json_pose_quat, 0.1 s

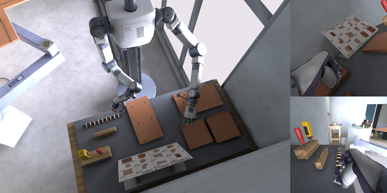R 512 -228 98, 60 -30 -74, -21 -95 22, 8, tips 18 30 106, 18 62 107, 6 43 73, -10 40 66, -22 39 59. L 701 210 65, 45 -31 -83, -77 34 -54, 0, tips 21 -44 81, 18 -47 124, 6 -43 74, -10 -40 66, -22 -39 60. Base. Camera 1043 -163 1412, -41 11 -90, 25 97 0
{"right": {"position": [0.512, -0.228, 0.098], "rotation": [0.139, 0.930, -0.064, 0.334], "gripper": 0.008, "thumb": [0.018, 0.030, 0.106], "index": [0.018, 0.062, 0.107], "middle": [0.006, 0.043, 0.073], "ring": [-0.010, 0.040, 0.066], "little": [-0.022, 0.039, 0.059]}, "left": {"position": [0.701, 0.210, 0.065], "rotation": [0.113, -0.511, 0.810, -0.265], "gripper": 0.000, "thumb": [0.021, -0.044, 0.081], "index": [0.018, -0.047, 0.124], "middle": [0.006, -0.043, 0.074], "ring": [-0.010, -0.040, 0.066], "little": [-0.022, -0.039, 0.060]}, "base": [0.000, 0.000, 0.000]}

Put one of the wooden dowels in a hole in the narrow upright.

{"right": {"position": [0.510, -0.234, 0.075], "rotation": [0.092, 0.915, -0.209, 0.333], "gripper": 0.003, "thumb": [0.017, 0.031, 0.105], "index": [0.018, 0.060, 0.107], "ring": [-0.010, 0.040, 0.065], "little": [-0.021, 0.039, 0.058]}, "left": {"position": [0.701, 0.209, 0.066], "rotation": [0.113, -0.511, 0.810, -0.266], "index": [0.018, -0.047, 0.125], "middle": [0.006, -0.044, 0.074], "little": [-0.023, -0.039, 0.060]}}
